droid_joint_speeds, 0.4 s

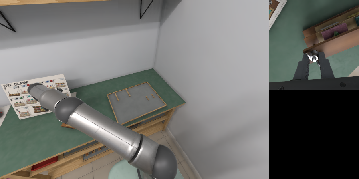R joints -45 65 -15 45 15 71 85, 588 453 912, 0 0 -100, -78 -62 0, 19. Torso joints 536. Base. Camera 6 118 1550, 64 -27 -71, -39 -92 0

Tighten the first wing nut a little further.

[-0.01, -0.01, -0.02, 0.02, 0.02, -0.02, 0.12, 0.94, 0.000, 0.000, 0.000, 0.000]
